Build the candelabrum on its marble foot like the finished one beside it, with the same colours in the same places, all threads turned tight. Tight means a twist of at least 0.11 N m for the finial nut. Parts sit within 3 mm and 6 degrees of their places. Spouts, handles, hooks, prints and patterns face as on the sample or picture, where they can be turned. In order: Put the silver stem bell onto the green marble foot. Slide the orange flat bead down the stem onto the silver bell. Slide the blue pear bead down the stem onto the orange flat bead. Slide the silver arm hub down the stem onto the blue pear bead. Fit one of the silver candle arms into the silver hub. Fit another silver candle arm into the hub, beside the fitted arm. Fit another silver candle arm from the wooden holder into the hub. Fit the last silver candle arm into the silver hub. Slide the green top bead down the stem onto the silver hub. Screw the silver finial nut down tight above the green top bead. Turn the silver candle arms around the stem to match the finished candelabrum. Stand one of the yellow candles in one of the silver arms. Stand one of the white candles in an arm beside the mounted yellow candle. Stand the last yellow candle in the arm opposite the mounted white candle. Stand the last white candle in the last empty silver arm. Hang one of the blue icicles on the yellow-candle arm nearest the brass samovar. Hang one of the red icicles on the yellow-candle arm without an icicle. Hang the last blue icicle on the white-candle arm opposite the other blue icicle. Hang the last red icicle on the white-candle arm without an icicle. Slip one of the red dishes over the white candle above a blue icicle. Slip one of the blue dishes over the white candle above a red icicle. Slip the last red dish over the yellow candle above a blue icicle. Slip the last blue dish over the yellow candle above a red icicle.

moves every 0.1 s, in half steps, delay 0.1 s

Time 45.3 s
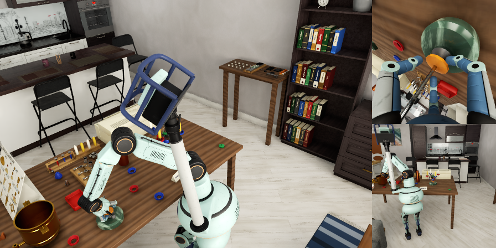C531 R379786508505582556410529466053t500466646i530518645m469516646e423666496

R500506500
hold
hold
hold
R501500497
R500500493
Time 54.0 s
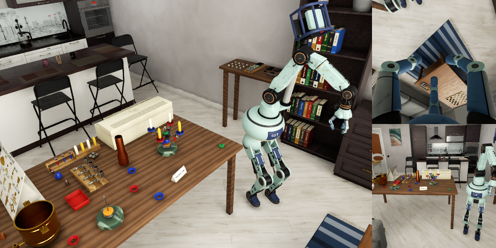C531 R734745621500600499591500458057t500463647i531518646m468519646e679640672

B481501520
B485501516
B489500511
B493500507
hold
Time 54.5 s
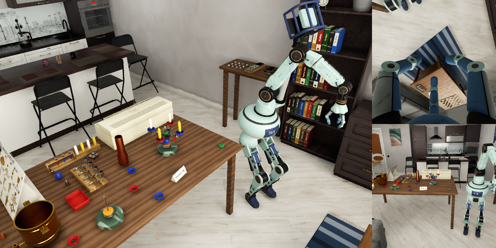C531 R735745636500600500593499464057t500463647i531518646m468519646e676640683

hold
hold
hold
hold
hold
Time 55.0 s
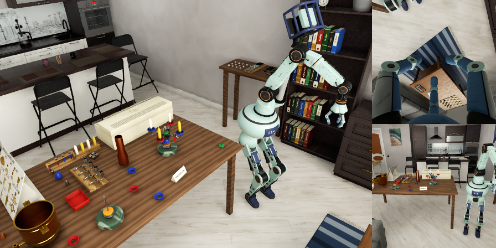C531 R736745637500600500594500465057t500463647i531518646m468519646e676640683

B498500500
B495499500
B490498501
B485497502
B480496502
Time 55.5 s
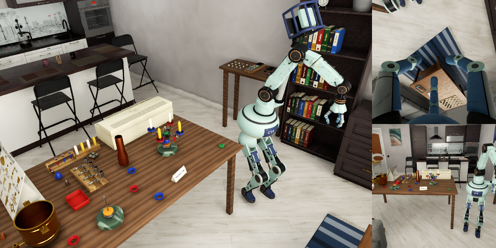C531 R734745638500600500594500465057t500463647i531518646m468519646e675640685

B476496502
B471495503
B467494503
B463493504
B459493504
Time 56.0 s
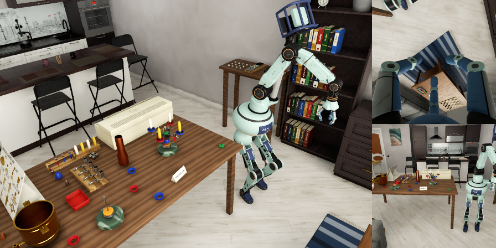C531 R726745650500600500594500466057t500463647i531518646m468519646e666640696

B456492504
B452491505
B449491505
B445490505
B442489505
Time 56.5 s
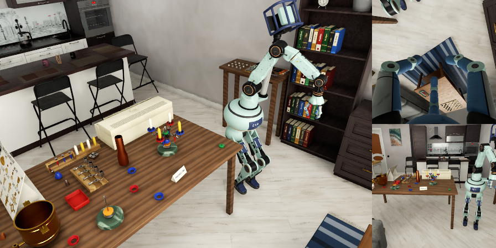C531 R711745671500600500595500467057t500463647i531518646m468519646e650640716

B440489506
B437489507
B434488507
B432487506
B430487506
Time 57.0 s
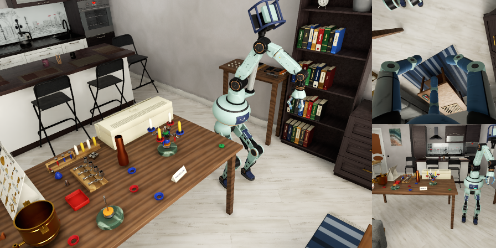C531 R690745698500600500595500470057t500463647i531518646m468519646e628640742

B429487507
B428487507
B427487507
B426487507
B427486508
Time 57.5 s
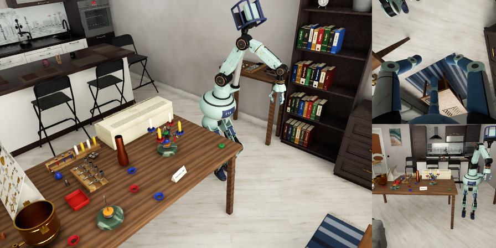C531 R661745732500600500596500472057t500463647i531518646m468519646e596640777

B426486508
B427486507
B427487507
B428487507
B428487507
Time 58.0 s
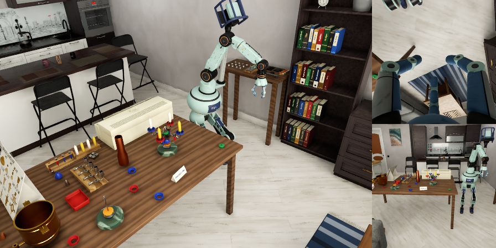C531 R637745761500600500597500475057t500463647i531518646m468519646e573640801

B430487506
B431487506
B434488507
B437489507
B438489506
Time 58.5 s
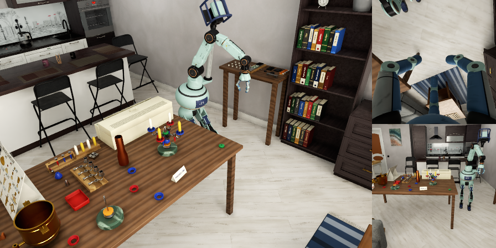C531 R611745790500600500597499477057t500463647i531518646m468519646e546640828

B441489505
B443489505
B448490505
B452491505
B455492505
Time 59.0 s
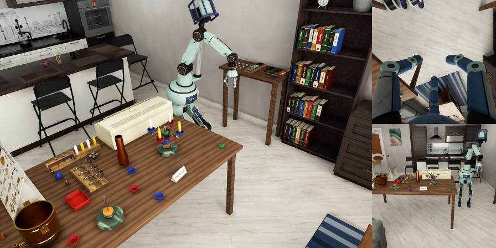C531 R588745813501600500598499479057t500463647i531518646m468519646e523640850

B458493504
B462493504
B466494503
B470495503
B475496502
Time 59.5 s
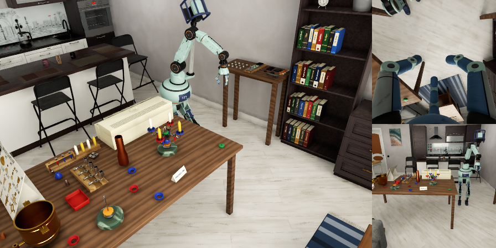C531 R572745829500600500598499481057t500463647i531518646m468519646e506640865

B479496502
B484497502
B488498501
B493499501
B497499500
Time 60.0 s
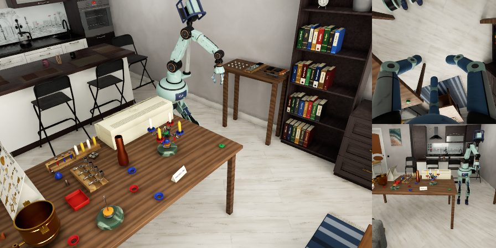C531 R564745837501600500598499481057t500463647i531518646m468519646e498640873

B497498495
B493495485
B487492475
B481488466
B475486458
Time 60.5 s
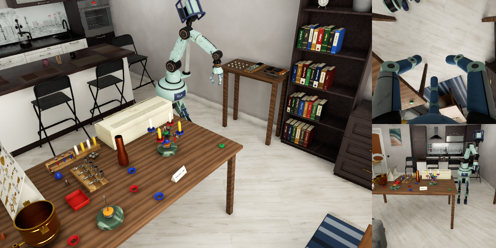C531 R559745834500600500597500478057t500463647i531518646m468519646e494640873

B471483450
B468481442
B464480435
B461479430
B458477425
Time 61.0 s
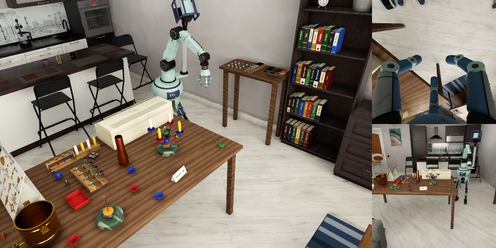C531 R528745825500600500591500459057t500463647i531518646m468519646e472640875

B456476422
B454475420
B453475419
B454475418
B455475419
